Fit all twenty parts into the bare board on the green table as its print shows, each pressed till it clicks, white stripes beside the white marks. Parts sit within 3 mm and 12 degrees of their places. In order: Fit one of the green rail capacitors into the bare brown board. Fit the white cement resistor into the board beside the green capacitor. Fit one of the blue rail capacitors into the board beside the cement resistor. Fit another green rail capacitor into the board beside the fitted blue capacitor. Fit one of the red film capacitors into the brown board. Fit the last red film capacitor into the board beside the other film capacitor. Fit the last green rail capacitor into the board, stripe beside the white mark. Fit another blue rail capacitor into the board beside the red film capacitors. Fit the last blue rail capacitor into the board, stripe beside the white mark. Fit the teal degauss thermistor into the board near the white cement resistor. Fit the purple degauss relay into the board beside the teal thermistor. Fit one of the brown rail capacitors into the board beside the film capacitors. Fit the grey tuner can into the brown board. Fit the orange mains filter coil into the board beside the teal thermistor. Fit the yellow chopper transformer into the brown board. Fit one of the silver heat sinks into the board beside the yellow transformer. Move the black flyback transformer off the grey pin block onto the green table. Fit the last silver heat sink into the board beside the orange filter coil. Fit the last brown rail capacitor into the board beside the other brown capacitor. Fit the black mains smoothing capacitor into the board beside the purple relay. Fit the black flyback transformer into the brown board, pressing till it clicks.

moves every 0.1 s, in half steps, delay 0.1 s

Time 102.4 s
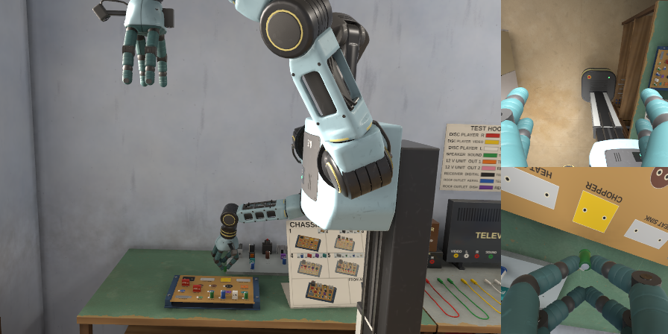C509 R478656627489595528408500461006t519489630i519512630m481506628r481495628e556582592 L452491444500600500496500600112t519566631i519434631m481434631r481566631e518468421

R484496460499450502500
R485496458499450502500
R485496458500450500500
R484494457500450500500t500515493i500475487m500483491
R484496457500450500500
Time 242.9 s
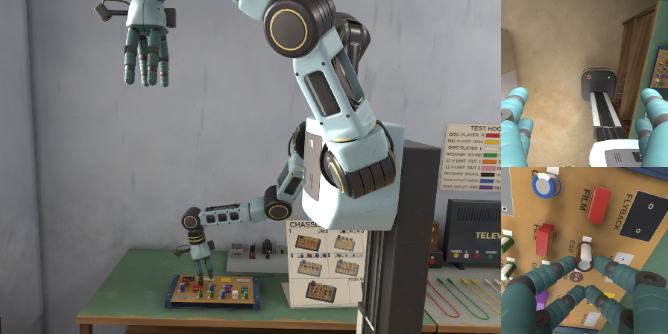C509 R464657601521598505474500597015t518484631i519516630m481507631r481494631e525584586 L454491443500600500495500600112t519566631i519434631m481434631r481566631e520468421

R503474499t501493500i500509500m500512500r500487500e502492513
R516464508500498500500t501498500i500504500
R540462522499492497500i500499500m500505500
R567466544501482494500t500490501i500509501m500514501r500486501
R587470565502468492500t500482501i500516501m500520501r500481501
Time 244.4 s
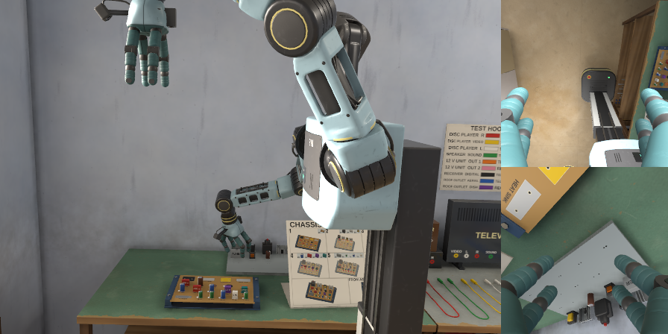C509 R491644638523593528422500562062t519461631i519539631m481539631r481461631e550567608 L454491443500600500495500600112t519566631i519434631m481434631r481566631e520468420

R506486586510450495500
R502488584512450496500
R497488581512450496500
R494490578514450497500
R494490571513454498500
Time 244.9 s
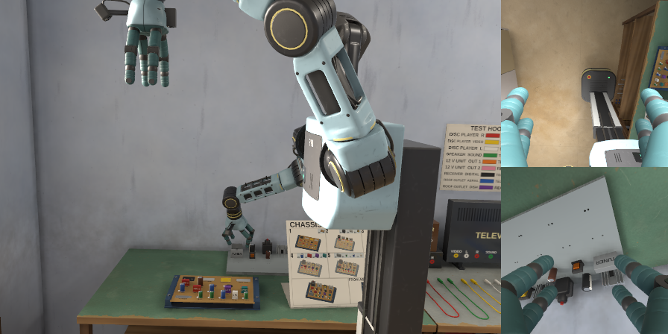C509 R492642657514590541405500531062t519461631i519539631m481539631r481461631e551561612 L454491443500600500495500600112t519566631i519434631m481434631r481566631e520468420

R491492565512458500500
R491492553510464499500
R494494541507470500500
R495496527507478500500
hold
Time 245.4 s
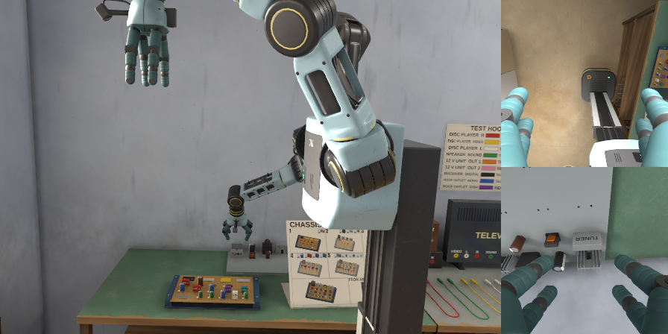C509 R489641670502587550400500503062t519461631i519539631m481539631r481461631e550557614 L454491443500600500495500600112t519566631i519434631m481434631r481566631e520468420

hold
hold
hold
hold
R502508497e498506503 L504510498e498512503
R502524497e498524503 L504526498e498528503
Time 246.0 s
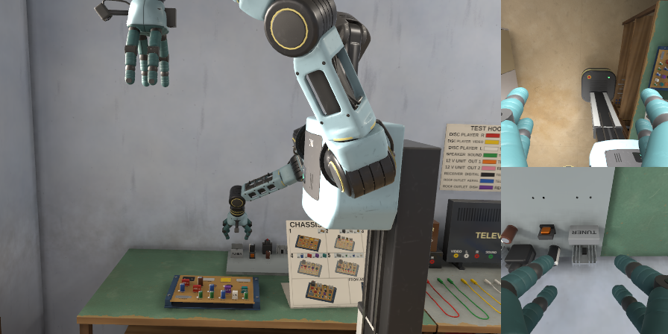C509 R489641672499586552400500498062t519461631i519539631m481539631r481461631e550557614 L454491443500600500495500600112t519566631i519434631m481434631r481566631e520468420

R501542498e497542501 L504546498e499546502
R501554498e497556498 L502556497e498554499
R501556498e497558498 L502558497e498556499
R503548499e500552500 L502548497e498556503
R503530499e501534503 L504532498e497540505
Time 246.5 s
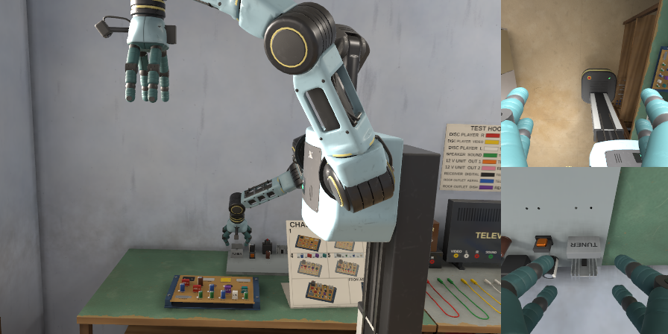C509 R489649672499586552400500498062t519461631i519539631m481539631r481461631e550565614 L454500443500600500495500600112t519566631i519434631m481434631r481566631e520476420

Re502518501
hold
hold
R502498497
hold
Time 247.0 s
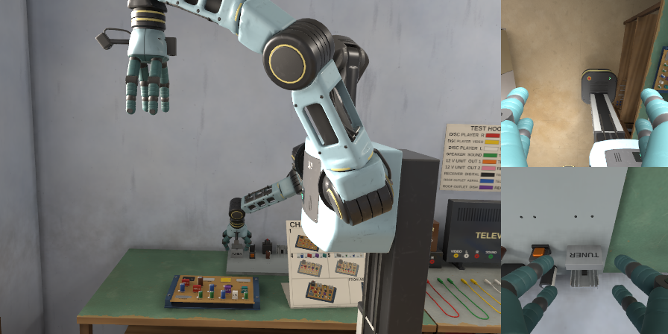C509 R489653672499586552400500498062t519461631i519539631m481539631r481461631e550569614 L454504443500600500495500600112t519566631i519434631m481434631r481566631e520481421

hold
R501500510
R502500523499500502500
R502504539
R503508549
R504516547
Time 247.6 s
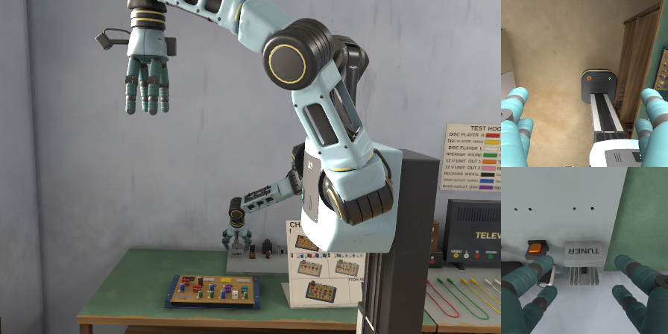C509 R489654675499586551400500498062t519461631i519539631m481539631r481461631e549570614 L454504443500600500495500600112t519566631i519434631m481434631r481566631e520481421

R503526537
R502530520500500500500
R502526508
R502518501
hold
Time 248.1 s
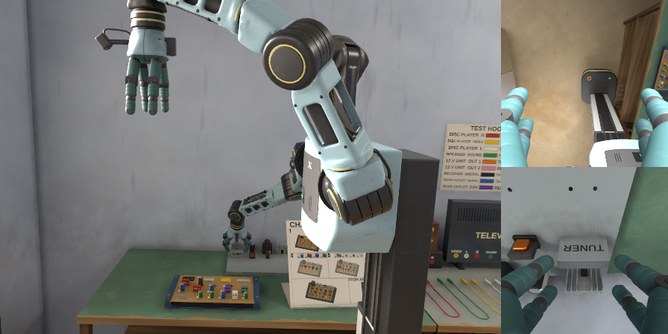C509 R489659682499586551400500498062t519461631i519539631m481539631r481461631e542575611 L454504444500600500495500600112t519566631i519434631m481434631r481566631e520481420

hold
R502498497t500505500i500495500m500495500r500505500
hold
Rt500505500m500495500r500505500
Rt500501500i500498500m500498500r500502500
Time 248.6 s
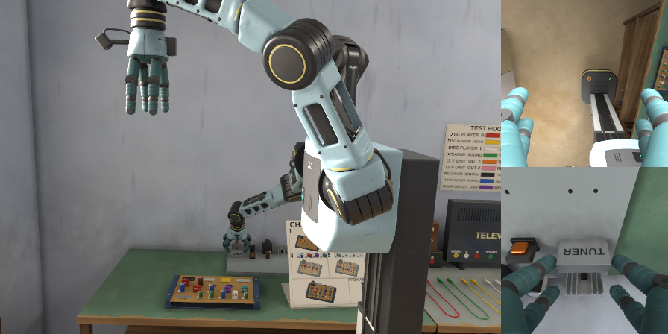C509 R489660682499586551400500498054t519465631i519535631m481535631r481465631e541575611 L454504444500600500495500600112t519566631i519434631m481434631r481566631e520481420

Rt500510498i500485497m500485497r500515497
Rt500501500i500498500m500498500r500502500
Rt500513498i500480496m500481496r500519496
Rt500528491i500460483m500465485r500535485
Rt500539482i500446466m500452468r500548469
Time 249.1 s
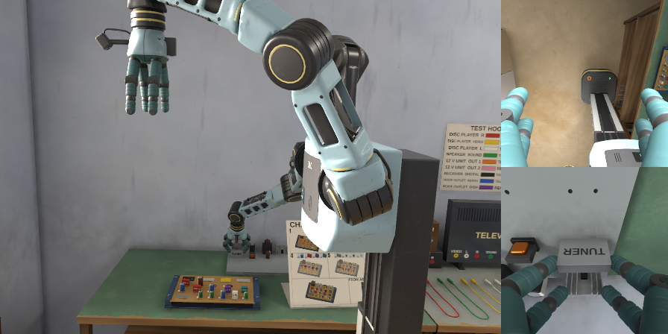C509 R489660682499586551400500498048t519468631i519532631m481526630r481474630e541575611 L454504444500600500495500600112t519566631i519434631m481434631r481566631e520481421

Rm500464475r500535475
Rt500541480i500443462m500473480r500527480
hold
Rt500540481
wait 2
R502484497
R500472493
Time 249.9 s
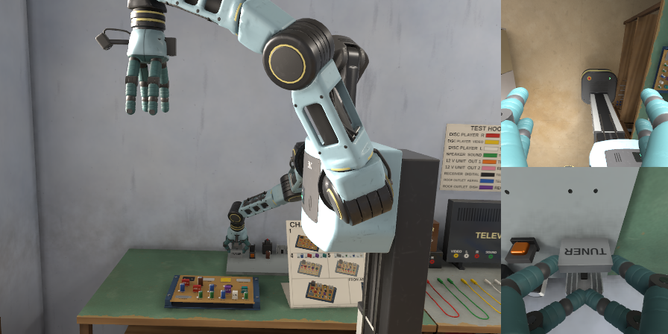C509 R489660682499586551400500498044t519471630i519531631m481505624r481496623e541575611 L454504444500600500495500600112t519566631i519434631m481434631r481566631e520481420

R492462474
R482460449
R469462417
R459462395
R451464378
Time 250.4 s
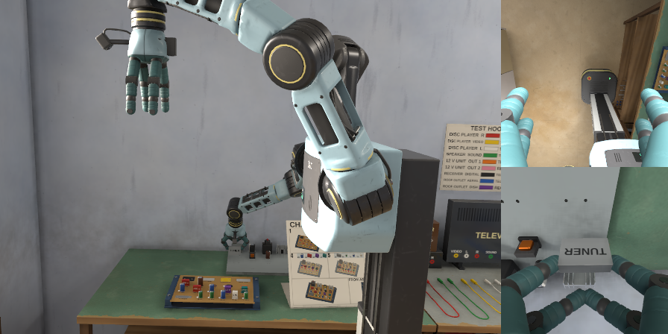C509 R486654676499586551400500498044t519471630i519531631m481505624r481496623e546571614 L454504444500600500495500600112t519566631i519434631m481434631r481566631e520481420

R449466370
R446468366
R447472364
R447474364
R445476365
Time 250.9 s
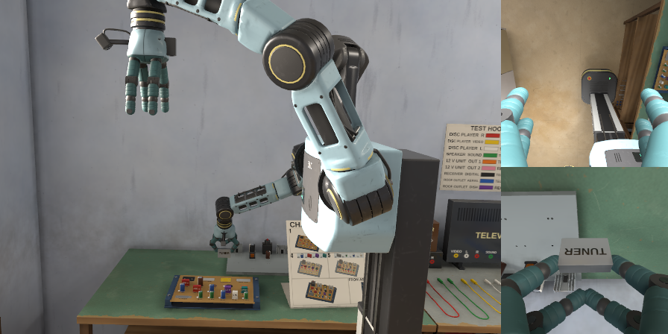C509 R476648650499586551400500498044t519471630i519531631m481505624r481496623e547571614 L454504443500600500495500600112t519566631i519434631m481434631r481566631e520481421

R445478365
R443478364
R444480362
R444484362
R444488362
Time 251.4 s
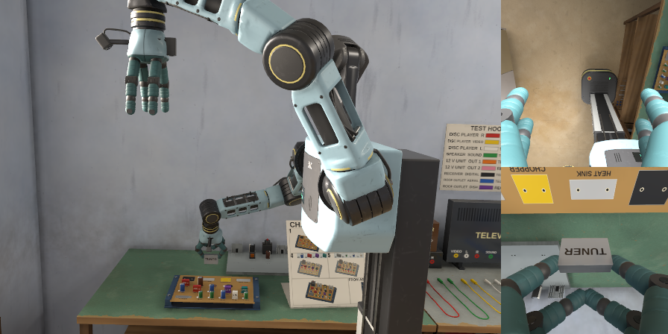C509 R465644623499586551400500498044t519471630i519531631m481505624r481496623e540579608 L454504444500600500495500600112t519566631i519434631m481434631r481566631e520481421

R446492363
R445496365
R447502369
R451512378
R458520392
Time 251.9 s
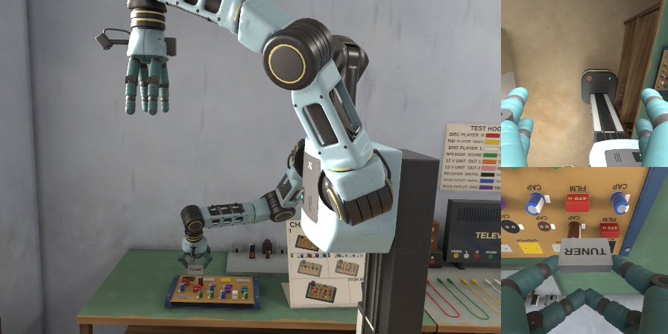C509 R454643596499586551400500498044t519471630i519531631m481505624r481496623e526590595 L454504443500600500495500600112t519566631i519434631m481434631r481566631e520481421

R469526417
R480528441
R489520465
R496512483
hold
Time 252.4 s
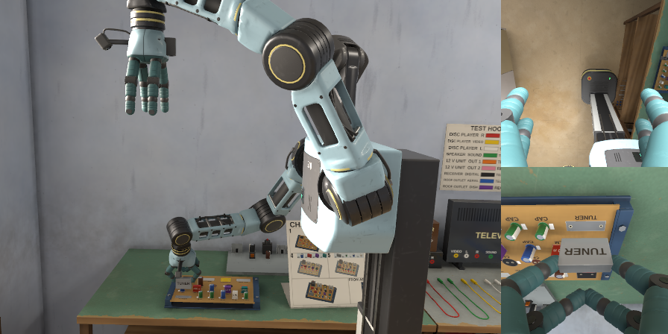C509 R448648579499586551400500498044t519471630i519531631m481505624r481496623e518594583 L454504443500600500495500600112t519566631i519434631m481434631r481566631e520481421

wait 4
Ri501443461m500472478r500527479
R502498501
hold
hold
hold
R504508505
